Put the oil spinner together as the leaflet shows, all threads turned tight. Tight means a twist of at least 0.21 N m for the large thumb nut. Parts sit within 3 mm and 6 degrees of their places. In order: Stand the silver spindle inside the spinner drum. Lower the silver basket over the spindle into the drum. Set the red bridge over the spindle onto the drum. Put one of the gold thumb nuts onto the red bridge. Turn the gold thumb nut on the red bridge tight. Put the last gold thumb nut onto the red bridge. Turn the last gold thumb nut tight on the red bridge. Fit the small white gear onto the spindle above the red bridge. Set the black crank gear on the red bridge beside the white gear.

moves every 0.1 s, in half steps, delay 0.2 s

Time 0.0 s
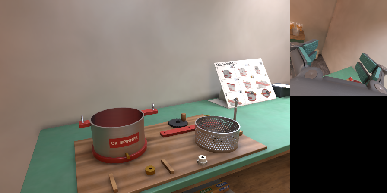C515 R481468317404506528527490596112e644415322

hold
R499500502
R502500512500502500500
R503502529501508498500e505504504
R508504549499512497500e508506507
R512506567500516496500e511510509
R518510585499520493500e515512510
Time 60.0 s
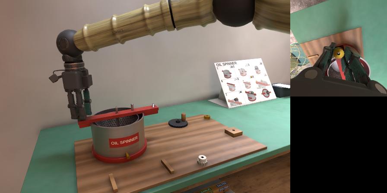C515 R441553406500600500547500588029e554475369

R500500500503606499500
R500500500501606498500
R500500500500606500500
R500500500503606499500e482472480
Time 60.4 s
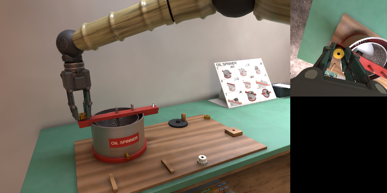C515 R441553406500600499593500536029e552470366

R500500500501606498500
R500500500500606500500
R500500500501606498500
R500500500501606498500
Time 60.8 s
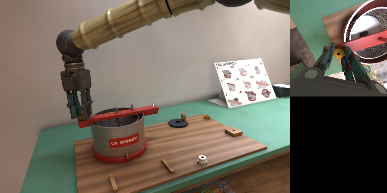C515 R441553406500600500590500457029e549465362

R500498500501606498500
R500498500501606498500e479474472
R500498500500596500500
R500498500501574498500
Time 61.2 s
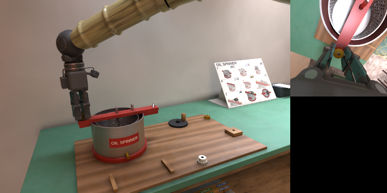C515 R441553406500600500530500405029e545460357

R500498500501546498510
R500498500500514500500
R500498500500476500500
R500500500500434500500
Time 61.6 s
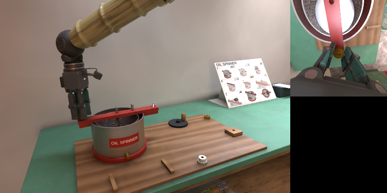C515 R441553406500600500494500400039e543458355

R502502501500408500500
R500500500500400500500
R500500500500400500500e513518516
R501500498500398500500
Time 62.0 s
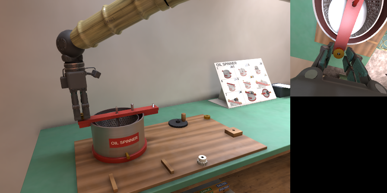C515 R441553407500600500553500415039e547462359

R499500497500398500500
R500500500500398500500
R500500500500400500500
R498500499500400500500
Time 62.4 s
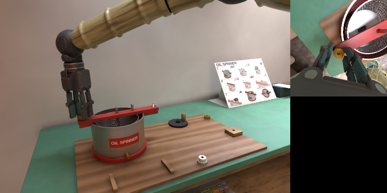C515 R442553407500600500599500487039e549466363

R501500498500398500500
R500500500500398500500
R500498500500400500500
R501500498498398499500e506518511
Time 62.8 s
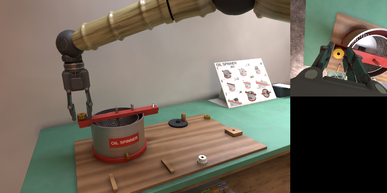C515 R441553407500600500580500560039e552471367

R501500498498398499500
R498500499500400500500
R498502499500400500500
R500500500500398500500
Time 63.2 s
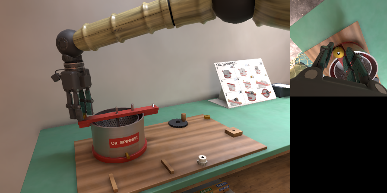C515 R442553406500600500525500597039e554475369

R500498500500398500500
R501500498500400500500
R501502498500400500500
R500500500498398499500
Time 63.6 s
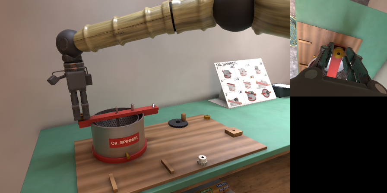C515 R442553406500600500450500587039e555480371

R498500499498398499500
R498500499500400500500
R500500500500400500500
R501498498500398500500
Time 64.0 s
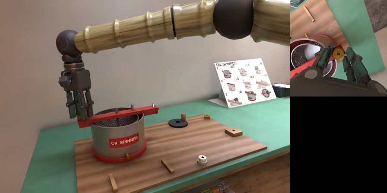C515 R441553407500600500404500526039e556484373

R500500500500398500500
R500500500500400500500e501508503
R500500500500420500500
R499498497500458500500
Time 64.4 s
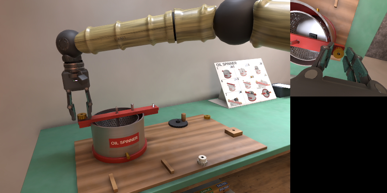C515 R442553407500600500413500451039e557487374

hold
hold
R500500500500500500482
hold
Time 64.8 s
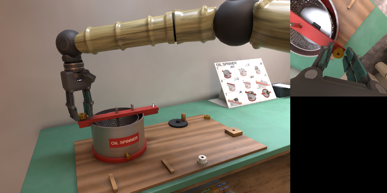C515 R441553406500600500423500436039e557487374

hold
hold
hold
hold
R501500498500544500500
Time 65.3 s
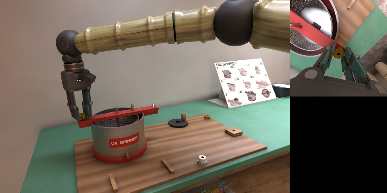C515 R441553407500600500423500436029e557487374

R501500498500588500500
R500500500500600500500
R500500500500600500500
R500500500500602500500
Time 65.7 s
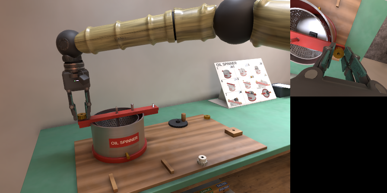C515 R442553407500600500400500492029e556485373

R500500500500602500500
R500500500500600500500
R500500500500600500500
R500500500500602500500
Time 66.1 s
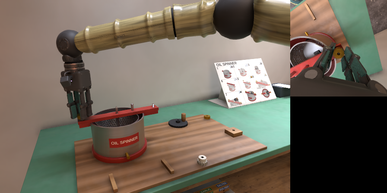C515 R442553407500600500417500556029e556482372

R500500500501602498500e492476488
R500500500501600498500
R500500500501600498500
R500500500500602500500
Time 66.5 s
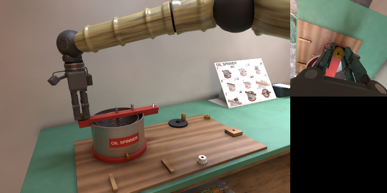C515 R441553406500600500480500598029e555478370

R500500500500602500500
R500500500501602498500
R500500500501604498500
R500500500502606501500
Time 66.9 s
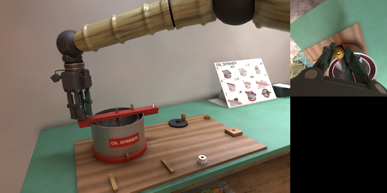C515 R441553406500600500555500584029e553474368

R500500500502606501500e490470483
R500500500501606498500
R500500500501606498500
R500498500500606500500
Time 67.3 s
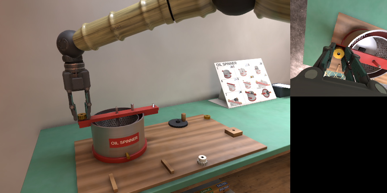C515 R441553406500600500598500518029e551469365

R500498500501606498500
R500498500501606498500
R500498500503606499500
R500498500503606499500
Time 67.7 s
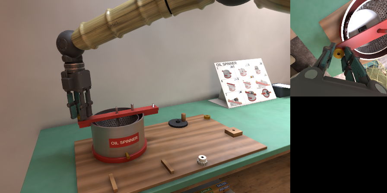C515 R441553406500600499581500441029e548464361

R500498500500606500500e480474475
R500498500500598500500
R500498500501578498500
R500498500501550498510
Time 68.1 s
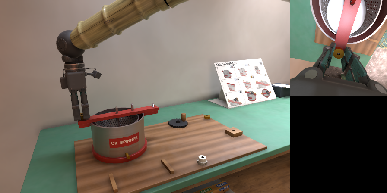C515 R441553406499600500515500401029e545459356

R500498500500516500500
R502498501500480500500
R502500501501436498500
R500502500500404500500
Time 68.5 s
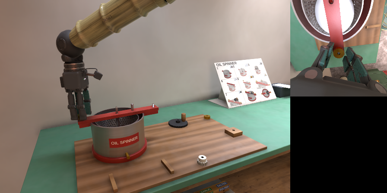C515 R442553406500600500500500400039e544458355

R498500499500392500500
R501500498500390500500
R499500497500392500500
R500500500500392500500e513520516
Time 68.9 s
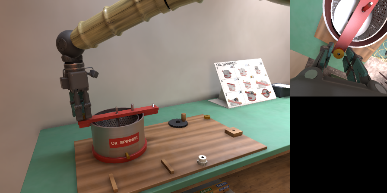C515 R442553406500600500571500429039e548463361

R500500500500392500500
R499500497500392500500
R500500500498394499500
R500502500498396499500
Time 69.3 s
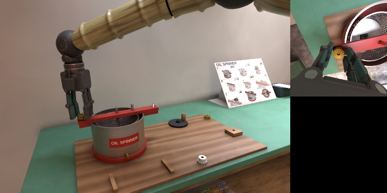C515 R441553406500600500600500504039e551468364

R500500500500398500500
R501498498500398500500
R501500498500396500500
R498500499500398500500
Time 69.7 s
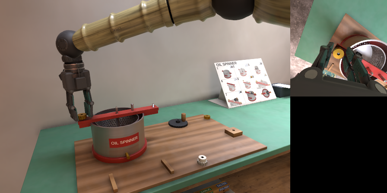C515 R442553406500600500559500580039e553474368

R498500499500398500500e503514508
R500500500498396499500
R501500498498396499500
R500500500500398500500
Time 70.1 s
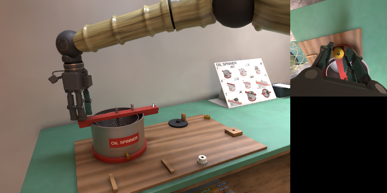C515 R441553406500600500494500600039e554478370

R500500500500398500500
R501498498500396500500
R499500497500396500500
R498502499498396499500
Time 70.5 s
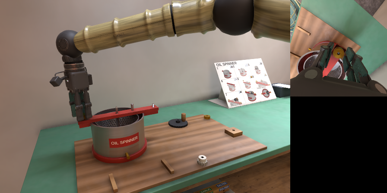C515 R442553406500600500425500566039e556482372

R500500500498398499500
R500498500500398500500
R500500500500398500500
R501500498500396500500
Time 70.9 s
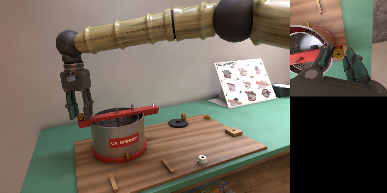C515 R441553407500600500400500494039e556486373

R500500500500416500500
R500500500500458500500
hold
hold
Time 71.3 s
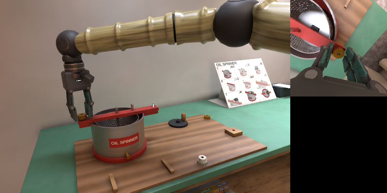C515 R442553407500600500420500440039e557488374

R498500499500500500482
hold
R501498498
hold
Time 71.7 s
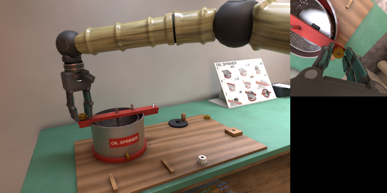C515 R442553407500600500420500439029e557488374

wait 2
R501498498500544500500
R501498498500586500500
R501498498500598500500
R499498497500600500500
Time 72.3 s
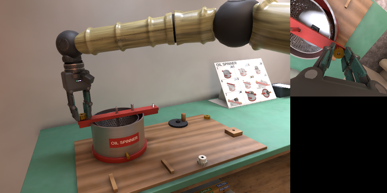C515 R442553407500600500405500468029e557487374

R499498497500602500500
R499498497500602500500
R500498500502600501500
R500498500502600501500
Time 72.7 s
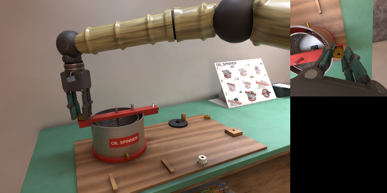C515 R442553407500600500406500534029e556484373

R500498500500600500500
R498498499500600500500
R498498499502600501500
R498498499503600499500
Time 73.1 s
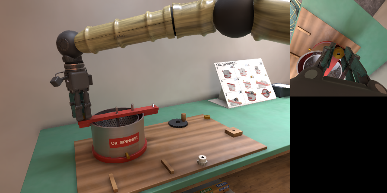C515 R442553406500600500464500593029e555481372

R500498500501602498500
R500498500502602501500
R500498500502604501500
R500498500500606500500
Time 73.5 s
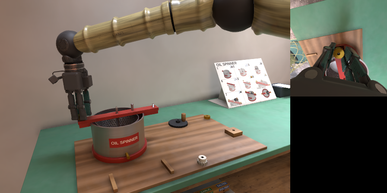C515 R442553406500600500531500595029e554477370

R500498500501606498500
R500498500501604498500
R500498500503604499500
R500498500503604499500
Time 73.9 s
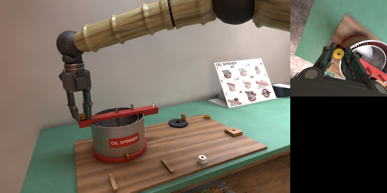C515 R441554406500600500590500544029e553473368

R500498500500606500500
R500498500500606500500
R500498500501604498500
R500498500501606498500
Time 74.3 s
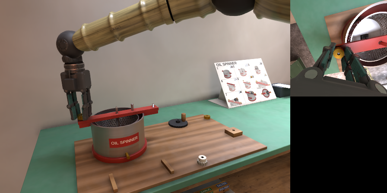C515 R441554406500600500594500465029e551469365

R500498500501606498500
R500498500500606500500e482472475
R500498500500596500500
R500498500501574498500
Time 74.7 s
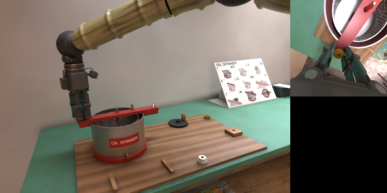C515 R441554406500600500531500405029e548463361

R500498500501546498510
R500498500500514500500
R501498498500476500500
R501500498500432500500
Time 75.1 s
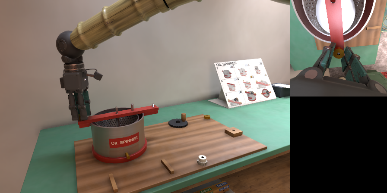C515 R441554407500600500494500400039e546461358

R500502500500402500500
R500500500500392500500
R500498500500392500500
R500500500500392500500
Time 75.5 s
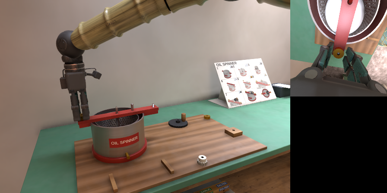C515 R441554406500600500547500412040e549465362

R500500500500394500500
R500502500500396500500
R499500497500396500500
R499500497500396500500
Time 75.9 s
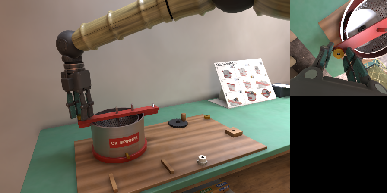C515 R441553407500600500597500474040e552471366

R500500500500398500500
R500500500500398500500e507514509
R501500498498398499500
R499500497498396499500
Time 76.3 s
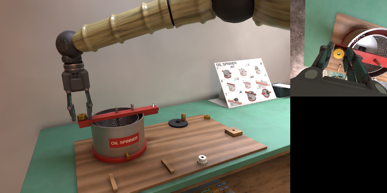C515 R441553407500600500586500551040e554475369

R500500500500398500500
R502500501500398500500
R500500500500398500500
R498498499500398500500
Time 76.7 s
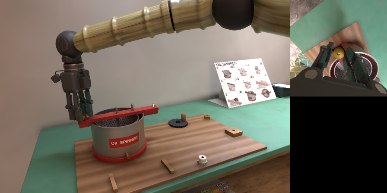C515 R442553407500600500525500597040e555479371

R499500497498396499500
R501500498498396499500
R500500500500398500500
R500500500500398500500
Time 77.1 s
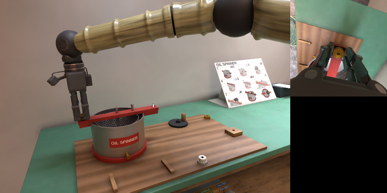C515 R441554406500600500448500586040e556484372

R499500497500398500500
R500500500500398500500
R500498500500398500500
R500500500500396500500
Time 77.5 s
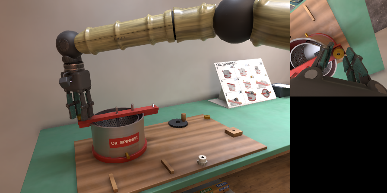C515 R441554406500600500403500525040e557487374

R499500497498396499500
R500500500498398499500e500522504
R498500499500398500500e501532507
R500500500500414500500
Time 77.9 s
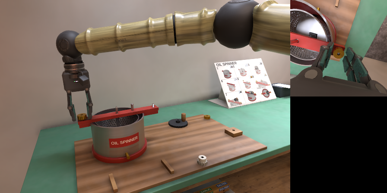C515 R441553406500600500420500440040e557491375

R501500498500454500500
R501498498500486500500
hold
R498500499500500500481
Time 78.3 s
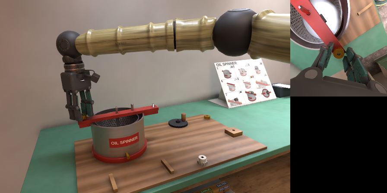C515 R442553406500600500450500413040e557494375

hold
hold
hold
hold
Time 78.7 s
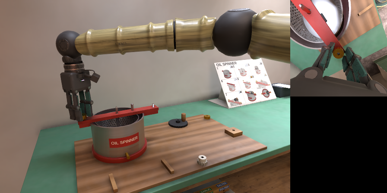C515 R441554407500600500450500413029e557494375

hold
R501498498500544500500
R501498498500588500500e501480496
R501498498502602501500
R501498498502602501500
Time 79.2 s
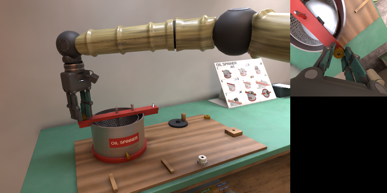C515 R441554407500600500425500434029e557492375

R501498498500602500500
R501498498500602500500
R501498498500602500500
R499498497500602500500
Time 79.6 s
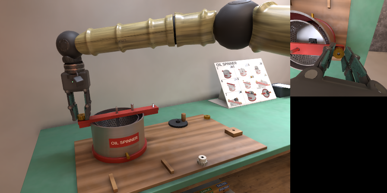C515 R442554407500600500400500506029e557489374

R499498497500602500500
R500498500500604500500
R500498500500604500500
R500498500500602500500
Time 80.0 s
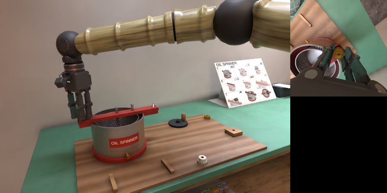C515 R442554407500600500441500581029e556486373

R500498500500602500500
R500498500500602500500
R500498500500602500500
R500498500500602500500
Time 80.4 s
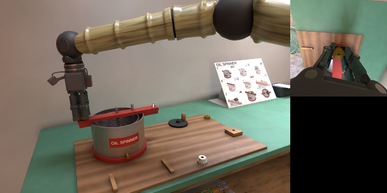C515 R442554407500600500506500600029e556483372

R498498499502602501500
R500498500502602501500
R500498500500602500500
R500498500501602498500
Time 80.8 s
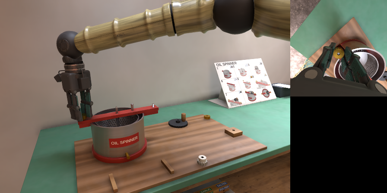C515 R442554406500600500574500567029e555479371

R500498500501602498500
R500498500500602500500e491472485
R500498500501600498500
R500498500501590498500
